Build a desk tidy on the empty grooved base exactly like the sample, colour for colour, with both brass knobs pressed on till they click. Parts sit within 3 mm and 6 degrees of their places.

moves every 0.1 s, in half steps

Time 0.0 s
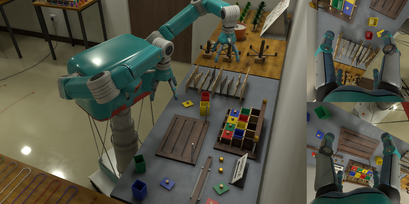C538 R501684503499600501572500569126t500427623i572500623m500572623r428500623e448642457 L580677564500600499428499431126t500573623i573500623m500427623r427500623e558637632

R498498501 L498498501
R498494501 L498494501
R499482503e506504498 L498482501e509502501
R499468503e510500498 L499468503e513496501
R499458503e508488499 L500458504e511484500
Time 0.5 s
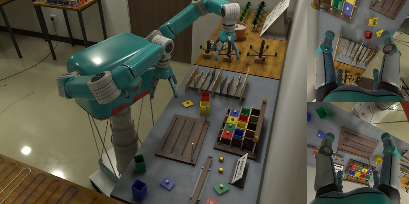C538 R501681503499600501572500570126t500427623i572500623m500572623r428500623e449642457 L580675564500600499428499431126t500573623i573500623m500427623r427500623e559637632

R499450503e507480502 L499448503e509478497
R499446503e506474504 L498446501e509474497
R498452501e503472503 L498452501e506470498
R498454501e503470503 L498454501e504468499
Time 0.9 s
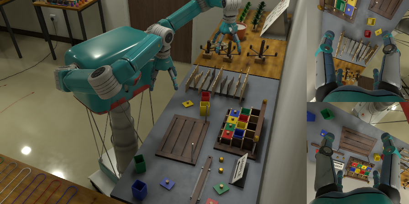C538 R501670504499600501572500569126t500427623i572500623m500572623r428500623e450637457 L580663564500600499428499431126t500573623i573500623m500427623r427500623e561631631

R498456501e503472503 L498456501e504470499
R499460503e503472503 L498460501e504472499
R499466503e503474501 L500464500e504474500
R498458501e503470501 L500458500e504470499
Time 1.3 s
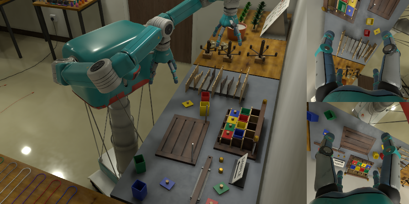C538 R501661504499600501572500569126t500427623i572500623m500572623r428500623e450630458 L580654564500600499428499431126t500573623i573500623m500427623r427500623e562625631

R498458501e503470501 L498458501e504470499
R498458501e503470501 L498458501e504472499
R501460502e503472503 L498460501e506474498
R501460502e505474502 L499460503e508476497
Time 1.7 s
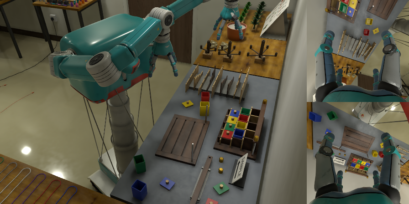C538 R501652503499600501572500569126t500427623i572500623m500572623r428500623e451624458 L580646564500600499428499431126t500573623i573500623m500427623r427500623e563618630

R499464503e504476500 L499464503e508476499
R498474501e504482499 L498474501e506482500
R498486501e504496499 L498486501e507498495
Re502506499
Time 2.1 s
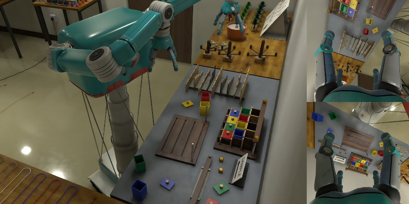C538 R501647503499600501572500569126t500427623i572500623m500572623r428500623e452620458 L580641564500600499428500431126t500573623i573500623m500427623r427500623e565615630

L500498500
hold
hold
E500501
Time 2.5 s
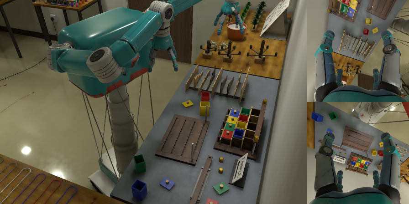C538 R501647503499600501572500569126t500427623i572500623m500572623r428500623e452621458 L580641564500600499428500431126t500573623i573500623m500427623r427500623e565615629

E502514
E507540
E511567
E513579
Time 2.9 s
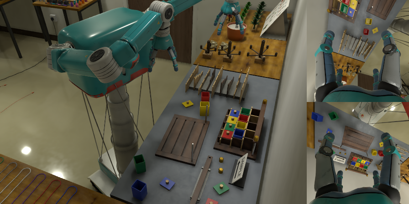C538 R501647503499600501572500569126t500427623i572500623m500572623r428500623e452621458 L580641564500600499428500431126t500573623i573500623m500427623r427500623e565615629

E511568
hold
hold
hold
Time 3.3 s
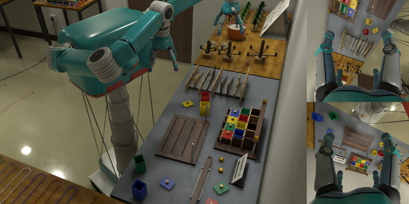C538 R501647503499600501572500569126t500427623i572500623m500572623r428500623e452621458 L580641564500600499428500431126t500573623i573500623m500427623r427500623e565615629

hold
hold
hold
hold
B502500503
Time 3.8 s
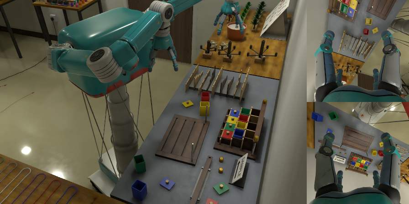C538 R501647503499600501572500569126t500427623i572500623m500572623r428500623e452621458 L580641564500600499428500431126t500573623i573500623m500427623r427500623e565615629

B509500514
B518501530
L502498501 B521501537
B517501529
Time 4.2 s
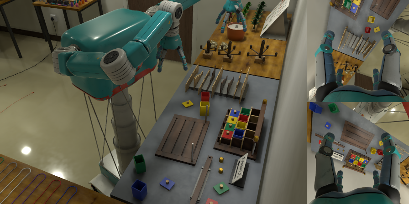C538 R510647503499600501567500574126t500427623i572500623m500572623r428500623e464621455 L584641570500600499433500426126t500573623i573500623m500427623r427500623e564615634

hold
L492494502
hold
hold
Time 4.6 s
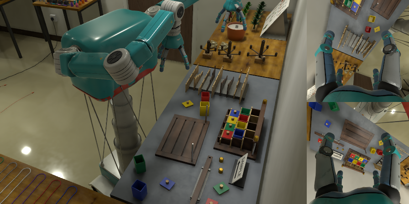C538 R511647504499600500565500576126t500427623i572500623m500572623r428500623e467621454 L585640571500600499434500425126t500573623i573500623m500427623r427500623e563615635

hold
hold
hold
hold
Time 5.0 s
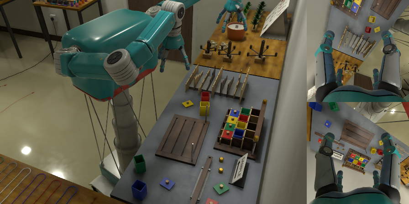C538 R511647503499600500566500576126t500427623i572500623m500572623r428500623e467621454 L585640571500600499434500425126t500573623i573500623m500427623r427500623e564615634

hold
hold
B500500500 E496500
E477500
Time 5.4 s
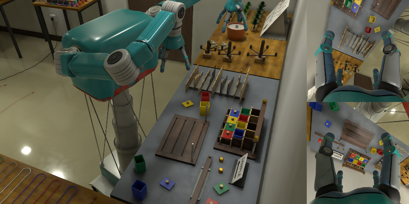C538 R512647503499600501566500576126t500427623i572500623m500572623r428500623e467621453 L585641570500600499434500425126t500573623i573500623m500427623r427500623e564615634

E448500
E425500
E422500
E441500
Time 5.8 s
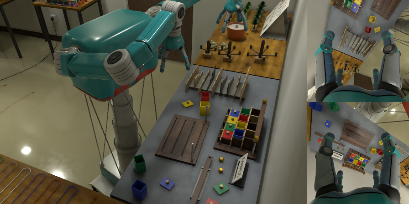C538 R512647503499600501566500576126t500427623i572500623m500572623r428500623e467621454 L585641570500600499434500425126t500573623i573500623m500427623r427500623e564615634

hold
hold
hold
hold
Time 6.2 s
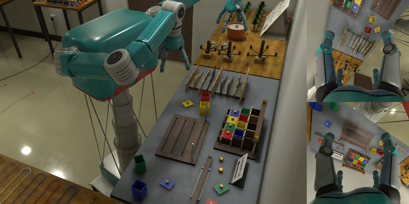C538 R512647503499600501566500576126t500427623i572500623m500572623r428500623e467621454 L585641570500600499434500425126t500573623i573500623m500427623r427500623e564615634

hold
hold
hold
hold
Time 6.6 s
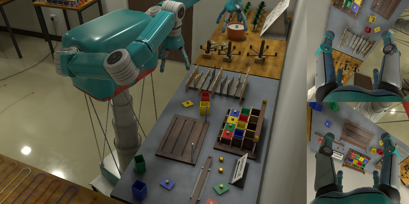C538 R512647503499600501566500576126t500427623i572500623m500572623r428500623e467621454 L585641570500600499434500425126t500573623i573500623m500427623r427500623e564615634

R504500499501502497500
R511502498502504492500
R518504495504506488500
R525504491505506482500
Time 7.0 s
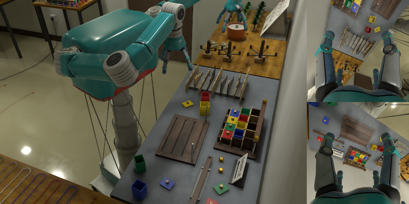C538 R515648502506600503568494573126t500427623i572500623m500572623r428500623e466622453 L585640570500600499434500425126t500573623i573500623m500427623r427500623e564615634

R534506487506508477500
R541506482506510472500
R548506478508510468500
R555502474509510463500
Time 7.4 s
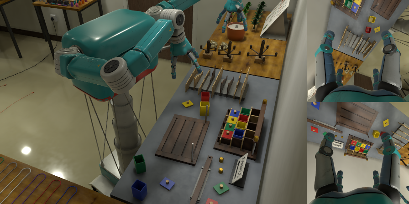C538 R526650498528596507570475567126t500427623i572500623m500572623r428500623e464625448 L585641570500600499434500425126t500573623i573500623m500427623r427500623e564615634

R558498469507510457500e475516469
R559492466505510453500
R560486460506508451500
R559478454505506446500
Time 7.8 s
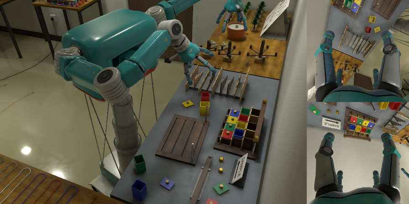C538 R540648490560580508561449561126t500427623i572500623m500572623r428500623e458630442 L585640570500600499434500425126t500573623i573500623m500427623r427500623e564615634

R553472453501504444500e466532467
R546464453499502441500e460532464
R534456456495496438500e455534465 Le500500500
R520452458493492438500e451536465
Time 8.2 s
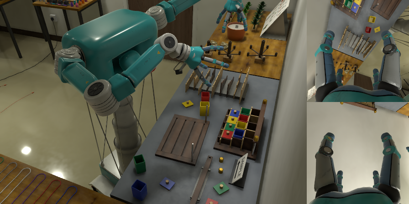C538 R550640479588546507532428562126t500427623i572500623m500572623r428500623e450637434 L585640570500600499434500425126t500573623i573500623m500427623r427500623e564615634

R504450466488488438500e446538466
R490450478483482437500e447540470
R473450489478478438500e444540473
R456448495478476441500e440538475
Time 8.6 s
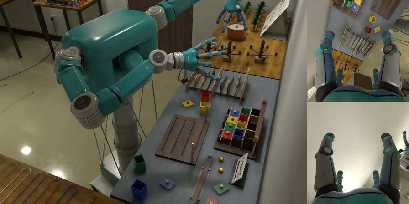C538 R548628474598503517490432573126t500427623i572500623m500572623r428500623e439645428 L585641570500600499434500425126t500573623i573500623m500427623r427500623e564615634

R441438498476472442500e437534477
R430436498473472444500e440532482
R419446501465472447500e437528484
R410466509459470453500
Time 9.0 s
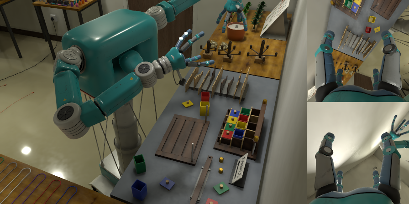C538 R532615474587472540452462579126t500427623i572500623m500572623r428500623e425651423 L585640570500600499434500425126t500573623i573500623m500427623r427500623e564615634

R406490517453470461500
R404518522447470470500e435520492
R407542523442470478500e437520496
R412566519437472489500e436512497
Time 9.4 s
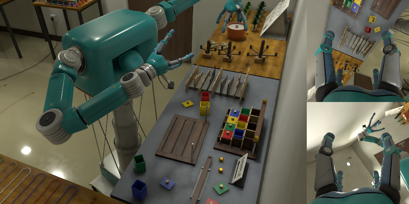C538 R511622480570478568431506572126t500427623i572500623m500572623r428500623e410655421 L585641570500600499434500425126t500573623i573500623m500427623r427500623e564616634

R416582510436474497500e438508500
R419598501434478505500e439504502
R422610487434480512500e443502504
R425614473434484520500e447502506
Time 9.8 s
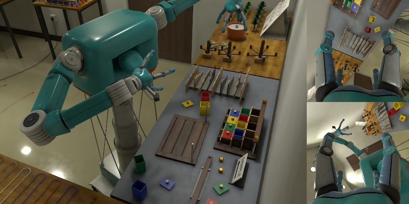C538 R493645479558519579420533550126t500427623i572500623m500572623r428500623e397656422 L585640570500600499434500425126t500573623i573500623m500427623r427500623e564616634

R426612460434488524500e449496507
R424608447436490530500e454490506
R422600436438494533500e452490507
R422586429444498535500e458490509
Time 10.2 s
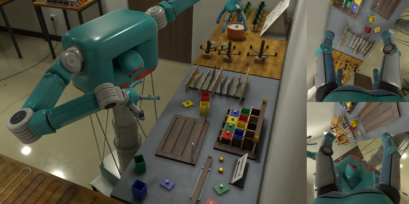C538 R477669466544565562410533530126t500427623i572500623m500572623r428500623e386655423 L585640570500600499434500425126t500573623i573500623m500427623r427500623e564615634

R422574425447500535500e465488509
R424560425449502536500e467488508
R427548429454506535500e474488508
R429534432460508534500e474488508
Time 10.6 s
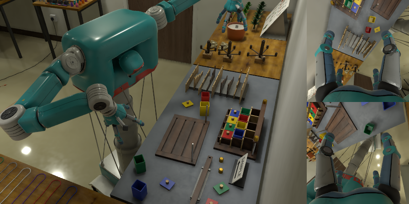C538 R461683449525591533404518523126t500427623i572500623m500572623r428500623e378652425 L585641570500600499434500425126t500573623i573500623m500427623r427500623e564615634

R432522437464508529500e479488509
R439514444467506526500e483488507
R448510453472506523500e489490505
R455504460477508520500e489492505
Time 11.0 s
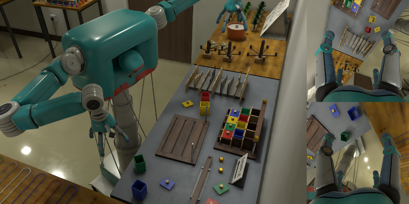C538 R449687438510599512403507525126t500427623i572500623m500572623r428500623e373650427 L585641570500600499434500425126t500573623i573500623m500427623r427500623e564615634

R463500469482506517500e491492504
R470496477486504512500e495494503
R480496487491502508500e494498502
R489498495
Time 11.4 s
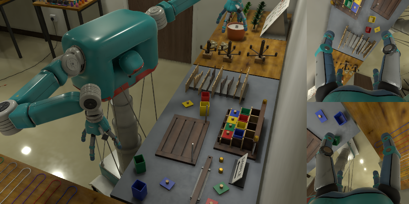C538 R442687432501600501404500529126t500427623i572500623m500572623r428500623e371649428 L585641570500600499434500425126t500573623i573500623m500427623r427500623e564616634

R497498499498500501500
hold
hold
hold
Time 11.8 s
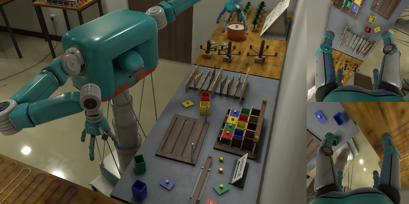C538 R442687432500600500404500529126t500427623i572500623m500572623r428500623e371648428 L585640570500600499434500425126t500573623i573500623m500427623r427500623e564616634

hold
R498496501
hold
R498496501
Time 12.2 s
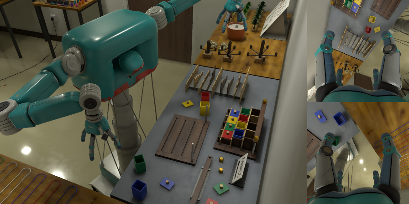C538 R442687432500600500404500529126t500427623i572500623m500572623r428500623e371648428 L585640570500600499434500425126t500573623i573500623m500427623r427500623e564616634

hold
hold
L502506503500496500500t500493500i493500500m500507500r507500500
L507518507500492500500t500488500i488500500m500512500r512500500
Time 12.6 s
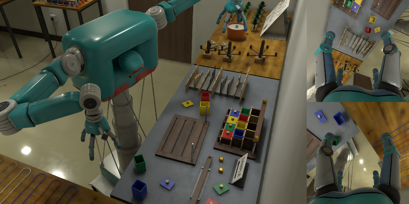C538 R442687432500600500404500529126t500427623i572500623m500572623r428500623e371648428 L586642571500600499436500424125t500569624i569500624m500431624r431500624e564616634

L515534512500486500500t500489500i488500500m500512500r512500500
L522550515500482500500t500491500i489500500m500511500r511500500
L525562517500478500500t500494500i489500500m500511500r511500500
L529568519500474500500t500495500i489500500m500511500r511500500
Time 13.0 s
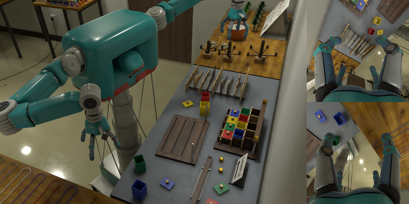C538 R442687432500600500404500529126t500427623i572500623m500572623r428500623e371648428 L591654574500600500448500415099t500557624i555500624m500445624r445500624e563619638

L530570521500472500500t500495500i489500500m500511500r511500500
L530570521499472498500t500494500i489500500m500511500r511500500
L530570521501474497500t500492500i489500500m500511500r511500500
L528570520502474499500t500492500i488500500m500512500r512500500
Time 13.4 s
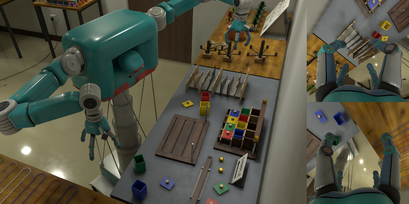C538 R442687432500600500404500529126t500427623i572500623m500572623r428500623e371648428 L598670578500600500466500406079t500550624i542500624m500458624r458500624e563623641

L529570519500472500500t500491500i488500500m500512500r512500500
L529570519500472500500t500492500i488500500m500512500r512500500e502512503
L530570521500474500500t500489500i487500500m500513500r513500500
L530570521499474498500t500488500i487500500m500513500r513500500
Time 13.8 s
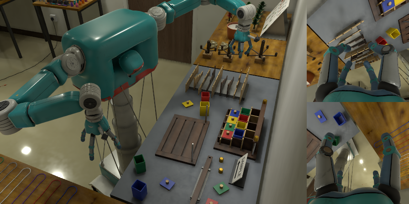C538 R442687432500600500404500529126t500427623i572500623m500572623r428500623e371648428 L605686582500600500486500401054t500538624i528500624m500472624r472500624e563626641

L529572519499474498500t500487500i488500500m500512500r512500500
L529570519500472500500t500487499i493500499m500507499r507500499
L529570519500472500500t500487499i495500499m500505499r505500499
L530570521500474500500t500496498i492500497m500508497r508500497
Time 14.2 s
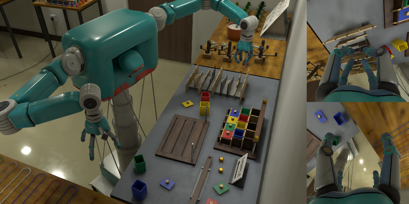C538 R442687432500600500404500529126t500427623i572500623m500572623r428500623e371648428 L611702586500600500507500400029t500523623i519500623m500481623r481500623e565632640

L530570521500474500500t500488494i478500489m500522489r522500489
L529568519501472497500t500497500i499500500m500501500r501500500
L528562517501474497500t500489496i488500493m500512493r512500493
L527552518500476500500t500504504i511500505m500490505r489500505
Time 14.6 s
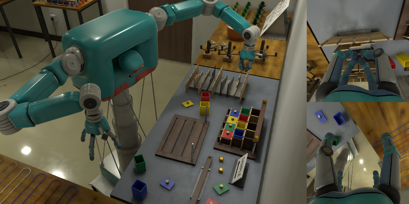C538 R442687432500600500404500529126t500427623i572500623m500572623r428500623e371648428 L618717590500600500527500404010t500515620i508500618m500492618r492500618e567639637

L522536515500482500500t500500501i501500500m500500501r499500500
L513522508500488500500t500504504i510500505m500490505r490500505
L505508504t500501501m500494502
hold
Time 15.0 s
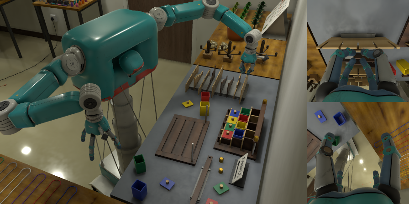C538 R442687432500600500404500529126t500427623i572500623m500572623r428500623e371648428 L621721592499600500534500406021t500518623i516500623m500484623r484500623e568643635

hold
hold
hold
hold
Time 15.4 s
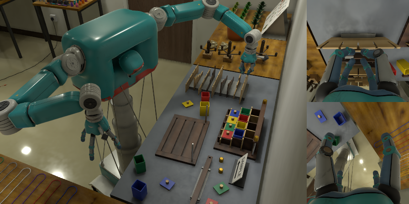C538 R442687432500600500404500529126t500427623i572500623m500572623r428500623e371648428 L621721592500600500534500406023t500518623i518500623m500482623r482500623e568643635

L498496501
L498494501
hold
hold
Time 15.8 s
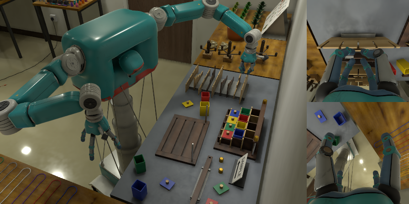C538 R442687432500600500404500529126t500427623i572500623m500572623r428500623e371648428 L621721592500600500534500406023t500518623i518500623m500482623r482500623e568642635

hold
L500506500499498498500
L501516497
L502530496
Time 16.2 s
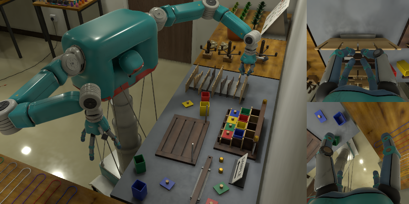C538 R442687432500600500404500529126t500427623i572500623m500572623r428500623e371648428 L621724591500600499535499406023t500518623i518500623m500482623r482500623e568643635

L505538497
L503538498
L500532500
L497522499
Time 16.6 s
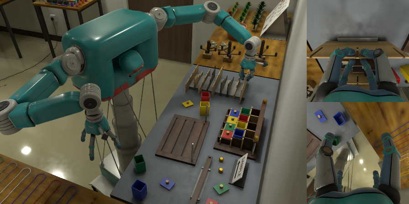C538 R442687432500600500404500529126t500427623i572500623m500572623r428500623e371648428 L622732591500600500535500406023t500518623i518500623m500482623r482500623e569648632

L498510501e504502492
L498504501
L500498500
hold
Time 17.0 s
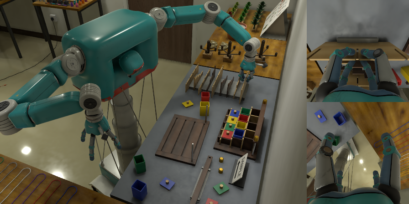C538 R442687432500600500404500529126t500427623i572500623m500572623r428500623e371648428 L622733591500600500535499406023t500518623i518500623m500482623r482500623e570648631

Lt500496500i496500500m500504500r504500500
Lt500495500i495500500r505500500
Li495500500m500505500r505500500
Lt500495500i494500500m500505500r506500500
